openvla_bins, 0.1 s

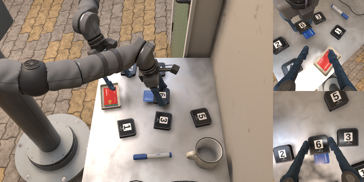R 102 12 1021, 35 55 76, -7 82 -56, 69. L -66 -42 1008, 45 79 41, -74 59 -32, 70. Camera 1702, -5 -57 -82

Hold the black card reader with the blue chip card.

123 127 123 130 131 141 123 132 127 127 122 124 117 143
